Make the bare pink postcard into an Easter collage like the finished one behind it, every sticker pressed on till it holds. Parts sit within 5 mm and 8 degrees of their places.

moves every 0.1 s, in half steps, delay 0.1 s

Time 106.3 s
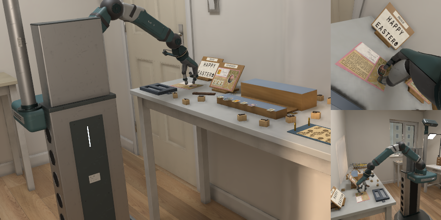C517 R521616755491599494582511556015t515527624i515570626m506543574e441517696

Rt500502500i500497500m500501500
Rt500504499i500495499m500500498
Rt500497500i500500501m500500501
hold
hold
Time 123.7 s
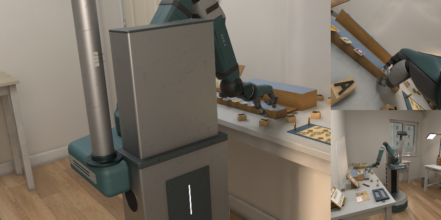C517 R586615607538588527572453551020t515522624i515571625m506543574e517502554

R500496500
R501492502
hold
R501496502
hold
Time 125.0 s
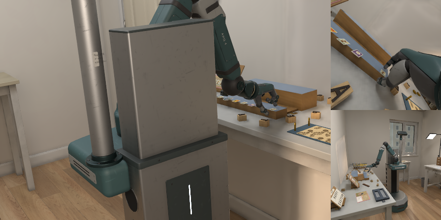C517 R588613608538588527572453550020t515522624i515571625m506543574e516502553

R507508505
R501508502
R500504500
R500502500
hold
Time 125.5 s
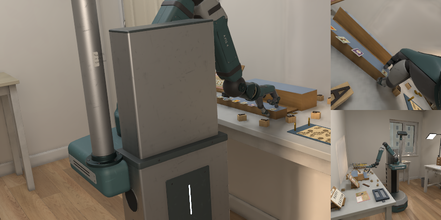C517 R589615609538588527572453551020t515522624i515571625m506543574e518503555

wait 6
R500502500
R500504500
R500504500
hold
hold
hold
hold
hold
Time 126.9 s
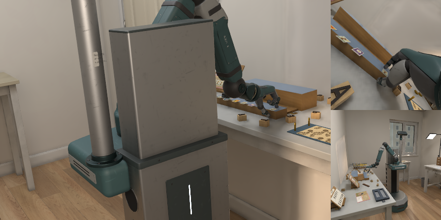C517 R589616609539588527572453550021t515522624i515572625m506543574e518503555

hold
R499502498
R497500497
R493500495
R491500492
R492500494
R493500495
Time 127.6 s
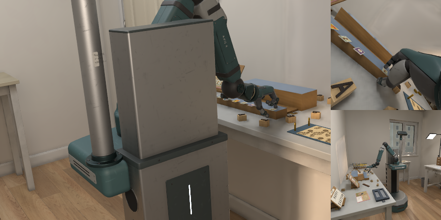C517 R588616608539588527572453550021t515522624i515573625m506543574e518503554

R493500495
R495500497
hold
R500498500i501498500
R500494500
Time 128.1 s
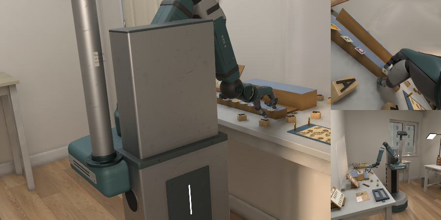C517 R586616607539588527572453550021t515522624i515573625m506543574e517502554

R501490502i500499500
R501492502
hold
R500498500i500501500
hold
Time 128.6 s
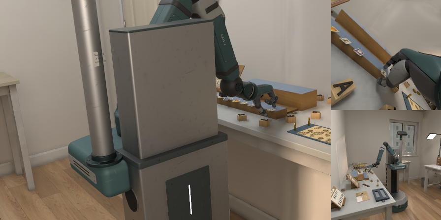C517 R587614607538588527572453551020t515522624i515571625m506543574e516501553

R500500500
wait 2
R497500497506500492500t500505500i500494500
R496502493510500484500t500501500i500497500
R496504493514500480500t500505499i500494499m500500499
R496502495516500479500t500508500i500495500m500501500
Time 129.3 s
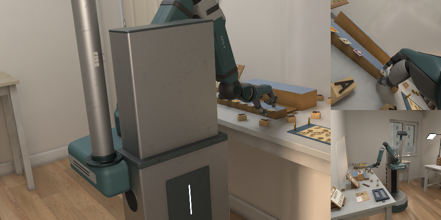C517 R586614606544585530569447549016t515524624i516569626m506543574e518503554

R495504497514500480500t500509500
R495504497513500481500t500502501i500497501m500500501
R496504498511500483500t500502500i500495500
R496504498510500487500t500502500i500495499
Rt501509498i501490497m500500497
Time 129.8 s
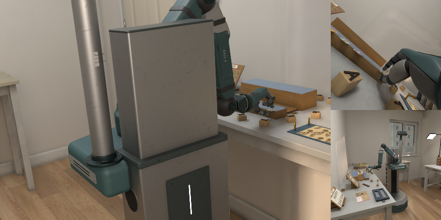C517 R586614606558571540558429540007t515531624i516563626m506544574e525510559

R500500500t500501499i500497499m500500499
Rt500504499i501495499m500500499
Rt499498501i499503501m500500501
Rt500500501i500500501m500500501
Rt500501501i500500501
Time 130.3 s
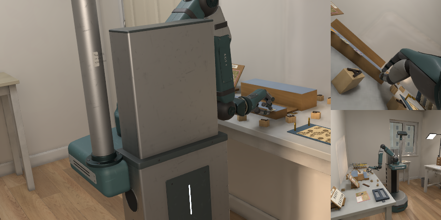C517 R586614606560568542556427539000t516536623i516555624m506543573e526512560

Rt500503501i500498501
Rt500504500i500496500
Rt500505500i501495500
Ri500499500
Rt500504498i501496498m500500499
